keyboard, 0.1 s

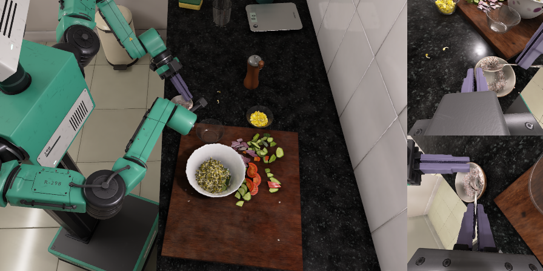R -95 973 682, -17 78 61, 48 60 -64, 6. L -54 988 774, 53 63 -56, -60 -19 -78, 4. Camera 1021, 0 85 53, 100 0 0

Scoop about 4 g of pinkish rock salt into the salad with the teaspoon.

R> k2 q1 l3 x6 L> x4
